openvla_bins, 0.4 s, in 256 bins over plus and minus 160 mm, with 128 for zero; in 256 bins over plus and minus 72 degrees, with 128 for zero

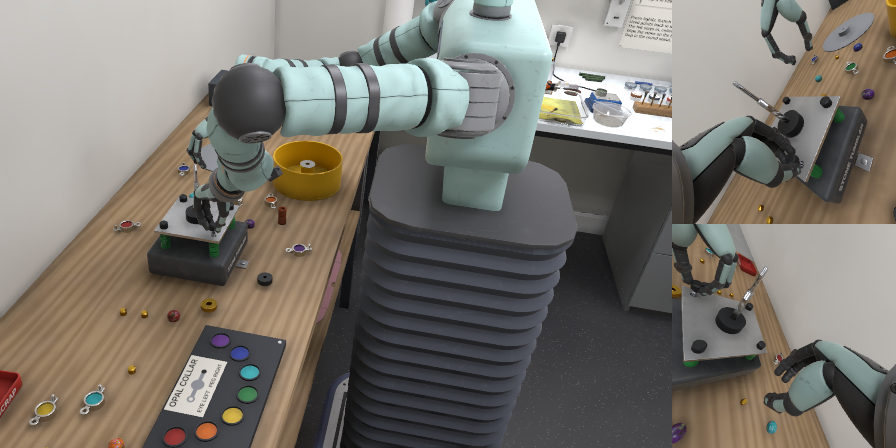R -265 -134 1332, -7 82 57, -91 18 -38, 25, tips 13 21 104, 20 57 105, 5 58 105. L -234 2 1194, -7 82 57, 81 38 -44, 8, tips 13 -29 104, 20 -51 105, 5 -48 105. Base. Camera 822, 7 -82 -57

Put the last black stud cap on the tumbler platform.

162 118 163 127 134 132 157 128 118 128 128 138 128 128 138 128 127 136 133 128 128 128 0 128 128 128 128 128 128 128 128 128 128 128 128
